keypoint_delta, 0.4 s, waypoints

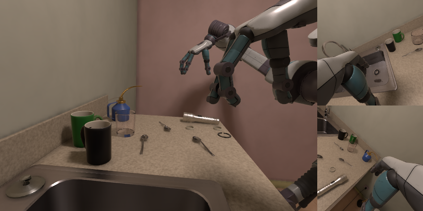R 202 21 944, 0 100 0, -97 0 -23, 119, tips 21 -14 152, 30 130 154, 6 130 155. L 166 43 302, 0 100 0, 97 0 23, 110, tips 22 14 152, 27 -130 153, 6 -105 151. Camera 262, 1 22 97, 100 -4 0

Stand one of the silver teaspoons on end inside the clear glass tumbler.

L500500500474500494526500506i495500499m502550446
